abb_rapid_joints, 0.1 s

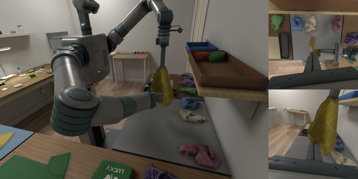R joints 83 51 -110 118 -30 20 -84, 493 -38 955, -2 91 -40, 100 2 0, 2. L joints 133 15 -121 104 -50 65 77, 531 21 1136, -1 -4 -100, 14 -99 4, 2. Torso joints 717. Camera 591 -769 1377, -27 85 -46, 96 28 -5
T_ROB_R: MoveAbsJ [83.5,51.5,-110.4,117.7,-30.5,20.0,-84.1], vmax, fine, tool0;
T_ROB_R: g_MoveTo 1.8;
T_ROB_L: MoveAbsJ [133.0,14.9,-121.4,104.0,-49.7,65.1,76.9], vmax, fine, tool0;
T_ROB_L: g_MoveTo 1.9;
Set_torso [717.2];

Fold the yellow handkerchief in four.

T_ROB_R: MoveAbsJ [99.5,50.0,-124.6,122.0,-33.6,17.2,-75.2], vmax, fine, tool0;
T_ROB_R: g_MoveTo 0.0;
T_ROB_L: MoveAbsJ [133.7,17.2,-123.1,108.5,-50.1,60.3,83.2], vmax, fine, tool0;
T_ROB_L: g_MoveTo 2.2;
